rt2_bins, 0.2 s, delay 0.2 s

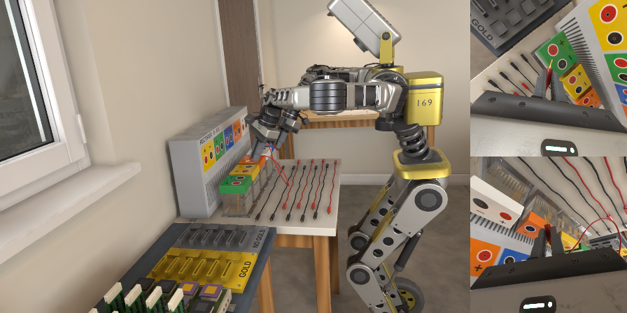R 455 -27 170, 44 23 -87, -77 60 -23, 11. L 475 249 209, 42 4 -91, 62 -74 26, 11. Base. Camera 144 1418 579, 31 -91 -29, -95 -29 -11

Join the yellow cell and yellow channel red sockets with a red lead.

0 136 154 130 149 116 114 254 140 131 131 123 123 105 255 128 128 128
